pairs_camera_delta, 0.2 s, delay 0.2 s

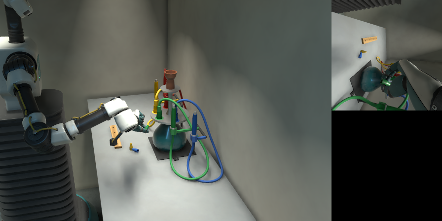R -94 83 1449, 60 40 69, -52 -46 72, 11, tips 14 31 124, 25 57 125, 7 58 125, -10 43 55, -22 42 51. Base. Camera 922, 1 -90 -44

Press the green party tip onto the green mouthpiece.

position x=+71 y=-72 z=-14 rotation rx=+8.8 ry=+12.1 rz=-16.9 grip=-11 thumb thumb_x=+3 thumb_y=+19 thumb_z=-6 index index_x=-3 index_y=-9 index_z=-3 middle middle_x=-1 middle_y=-9 middle_z=-4 ring ring_x=+0 ring_y=+0 ring_z=+0 little little_x=+1 little_y=+0 little_z=+0
